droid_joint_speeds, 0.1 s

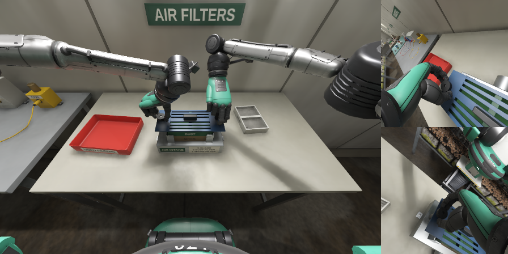R joints 104 21 -100 69 124 -111 -134, 477 -107 944, 0 0 -100, -100 -7 0, 30, tips 15 23 124, 23 69 125, 6 68 124, -10 43 56, -22 42 51. L joints 117 27 -111 109 77 -102 138, 479 108 943, 1 1 -100, -51 -86 -1, 29, tips 17 -24 124, 24 -68 125, 7 -69 125, -10 -43 56, -22 -41 51. Torso joints 228. Base. Head 0 41. Camera 145 0 1275, 65 0 -76, 0 -100 0

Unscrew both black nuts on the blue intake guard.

[0.00, 0.38, 0.07, 0.20, 0.42, 0.54, 1.17, 0.57, 0.000, -0.025, 0.000, 0.003, 0.024, 0.000, 0.000, 0.025, 0.005, 0.004, -0.017, 0.039, -0.002, -0.007, 0.025, 0.17, 0.48, -0.09, 0.64, -0.61, 0.62, -1.09, 0.56, -0.007, 0.033, 0.001, 0.004, -0.028, 0.000, 0.000, -0.018, 0.000, 0.001, 0.011, 0.032, -0.007, 0.012, 0.026, -0.008, 0.000, 0.000, 0.00, 0.00, 0.00]
